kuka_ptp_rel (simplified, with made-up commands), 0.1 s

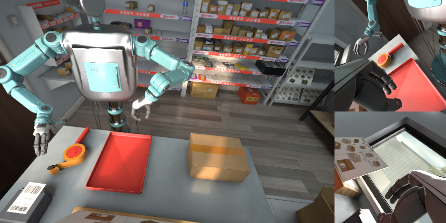R joints 51 53 -88 104 -50 -45 106, 545 -202 166, 75 7 -66, 61 33 72, 32, tips 15 23 124, 21 70 125, 4 71 126. L joints 66 57 -57 101 101 -83 -50, 422 248 261, 0 12 -99, 0 99 12, 20, tips 15 -29 124, 21 -64 125, 4 -64 126. Torso joints 459. Base. Camera 995 284 797, -75 11 -66, 9 99 6

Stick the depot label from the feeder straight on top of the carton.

R: PTP_REL {A1 0.35, A2 -2.41, A3 -0.17, A4 -1.66, A5 2.83, A6 -3.71, A7 0.01}
R: GRIP(32.3)
